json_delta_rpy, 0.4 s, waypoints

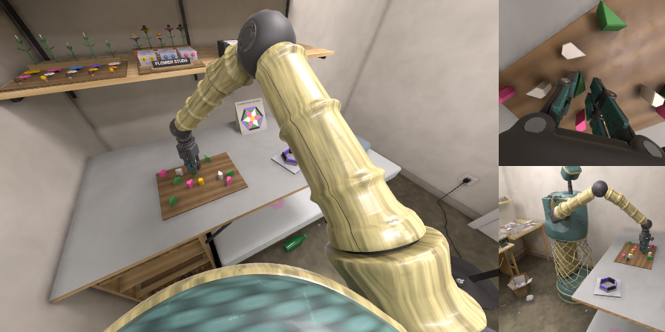R 778 155 57, 1 0 -100, -49 -87 0, 25. Base. Head -10 44. Camera 131 -15 654, 71 -13 -70, -18 -98 0

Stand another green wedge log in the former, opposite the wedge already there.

{"arm": {"position": {"x": -0.1, "y": 0.9, "z": -2.6}, "rotation": {"roll": 0.0, "pitch": -0.1, "yaw": 0.0}}}
